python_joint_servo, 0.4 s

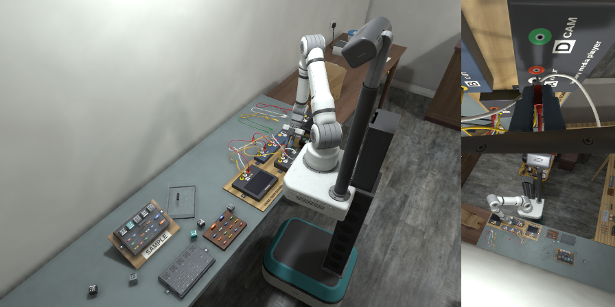R joints 52 44 135 -143 -41 1, 275 -126 94, 0 65 -76, -100 -1 0, 9. Torso joints 599. Base. Camera -178 1125 1279, 40 -61 -68, -85 -52 -4
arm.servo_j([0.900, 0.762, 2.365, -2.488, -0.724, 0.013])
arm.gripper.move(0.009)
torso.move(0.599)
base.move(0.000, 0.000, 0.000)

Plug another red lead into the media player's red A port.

arm.servo_j([0.896, 0.790, 2.357, -2.468, -0.706, -0.008])
arm.gripper.move(0.000)
